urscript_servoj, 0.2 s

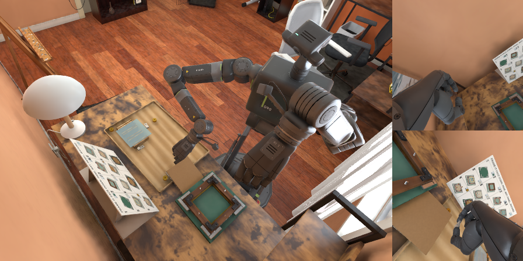R joints 58 61 -82 127 23 -85 68, 413 -285 114, 1 -30 -96, 100 -5 3, 4, tips 18 33 106, 18 60 108, 6 45 63, -10 43 56, -22 41 51. L joints 121 -1 -56 33 65 -98 18, 581 34 621, 0 0 -100, -97 25 0, 6, tips 17 -32 106, 18 -62 108, 6 -43 74, -10 -41 66, -22 -39 59. Torso joints 321. Base. Camera 893 35 1145, -53 -27 -81, -56 82 8
servoj([1.0208, 1.0644, -1.4252, 2.2085, 0.4032, -1.4777, 1.1908]) # right
rq_move(243) # right
set_thumb([0.018, 0.033, 0.106]) # right
set_index([0.018, 0.060, 0.108]) # right
set_middle([0.006, 0.045, 0.063]) # right
set_ring([-0.010, 0.043, 0.056]) # right
set_little([-0.022, 0.041, 0.051]) # right
servoj([2.1124, -0.0121, -0.9741, 0.5804, 1.1306, -1.7131, 0.3145]) # left
rq_move(240) # left
set_thumb([0.017, -0.032, 0.106]) # left
set_index([0.018, -0.062, 0.108]) # left
set_middle([0.006, -0.043, 0.074]) # left
set_ring([-0.010, -0.041, 0.066]) # left
set_little([-0.022, -0.039, 0.059]) # left
set_torso([0.321])
set_base([0.000, 0.000, 0.0000])

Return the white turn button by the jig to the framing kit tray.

servoj([1.0025, 1.1812, -1.4641, 2.2290, 0.3162, -1.4418, 1.0637]) # right
rq_move(255) # right
set_thumb([0.017, 0.037, 0.104]) # right
set_index([0.019, 0.054, 0.105]) # right
set_little([-0.022, 0.042, 0.051]) # right
set_thumb([0.017, -0.032, 0.107]) # left
set_index([0.017, -0.062, 0.108]) # left
set_little([-0.021, -0.039, 0.059]) # left
set_base([0.000, 0.000, 0.0002])
